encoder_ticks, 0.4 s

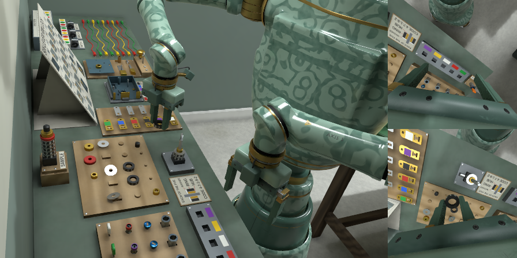R joints 89 63 -108 126 99 -87 81, 354 -273 123, -1 -1 -100, -17 99 -1, 32. L joints 85 29 -96 109 109 -99 111, 407 91 145, 0 0 -100, 1 100 0, 110. Torso joints 380. Base. Camera 935 341 688, -64 -53 -56, -71 69 15
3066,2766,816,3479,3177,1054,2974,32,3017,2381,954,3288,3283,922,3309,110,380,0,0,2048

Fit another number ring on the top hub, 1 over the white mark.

3085,2710,800,3548,3171,1035,3464,0,3017,2381,954,3288,3282,922,3309,110,380,0,0,2048
